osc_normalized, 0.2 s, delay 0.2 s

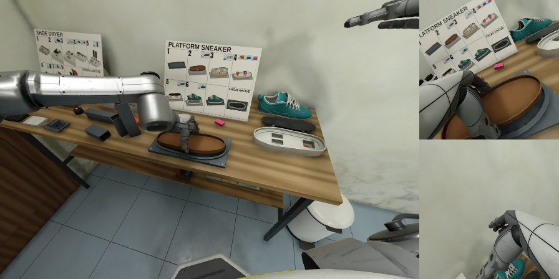R 474 -456 417, 93 22 -30, 24 -97 4, 104, tips 9 -10 133, 25 112 135, 7 113 135, -11 113 131. L 555 -48 37, -6 -14 -99, -91 41 0, 82, tips 11 -3 134, 26 -100 136, 7 -101 136, -11 -101 131. Base. Camera 132 -21 484, 67 -15 -73, -23 -97 0

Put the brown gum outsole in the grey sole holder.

[0.000, 0.000, 0.000, 0.000, 0.000, 0.000, -1.00, 0.000, 0.000, 0.000, 0.000, 0.000, 0.000, 0.000, 0.000, 0.000, 0.000, 0.000, 0.000, -0.001, -0.002, -0.006, 0.004, -0.003, 0.000, -0.27, -0.006, -0.001, -0.001, 0.000, 0.000, 0.000, 0.000, 0.000, 0.000, 0.000, 0.000, 0.000, 0.000, 0.000, 0.000]
